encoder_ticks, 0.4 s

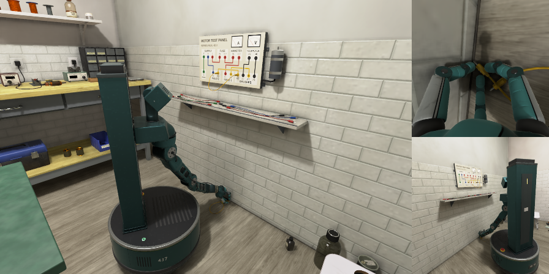R joints -35 28 27 -113 -35 -52, 575 224 19, 54 1 -84, -84 -3 -54, 21, tips 0 -21 153, 16 9 151, -16 9 151. Torso joints 7. Base. Camera -40 -1054 1133, 30 88 -37, 95 -32 1
1646,2362,2351,765,1647,1457,21,0,-21,153,16,9,151,-16,9,151,7,0,0,2048

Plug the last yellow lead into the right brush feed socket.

1646,2371,2316,738,1639,1492,17,0,-16,153,14,8,153,-14,8,152,7,0,0,2048
